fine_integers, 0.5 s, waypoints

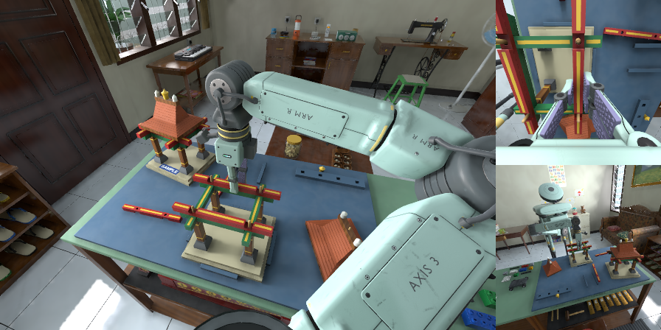R 600 5 189, 0 1 -100, 94 -34 0, 15. Base. Camera 240 -5 567, 75 -4 -66, -6 -100 0
60016,523,18939,-25666,-18001,-72,1504,0,0,0

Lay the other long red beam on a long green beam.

60014,523,18737,-25644,-18152,12,3224,1,15,0
